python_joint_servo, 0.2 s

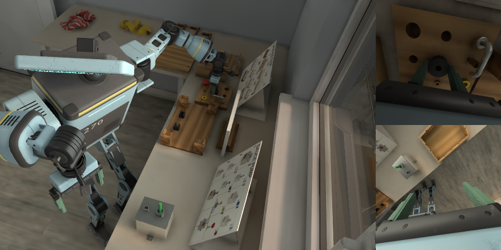R joints 0 141 39 91 136 -93 30, 450 -309 455, 0 0 -100, 0 -100 0, 110. L joints 110 117 -112 88 92 -66 -8, 155 725 42, 1 0 -100, 37 -93 0, 46. Torso joints 445. Base. Camera 935 -489 1234, -42 54 -72, 74 67 7
right.servo_j([-0.005, 2.465, 0.685, 1.589, 2.380, -1.629, 0.529])
right.gripper.move(0.110)
left.servo_j([1.916, 2.043, -1.957, 1.537, 1.611, -1.147, -0.137])
left.gripper.move(0.046)
torso.move(0.445)
base.move(0.000, 0.000, 0.000)

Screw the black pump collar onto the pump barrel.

right.servo_j([-0.004, 2.463, 0.684, 1.589, 2.379, -1.629, 0.528])
left.servo_j([1.886, 2.071, -1.865, 1.593, 1.603, -1.211, -0.108])
left.gripper.move(0.036)
base.move(0.000, 0.000, -0.001)
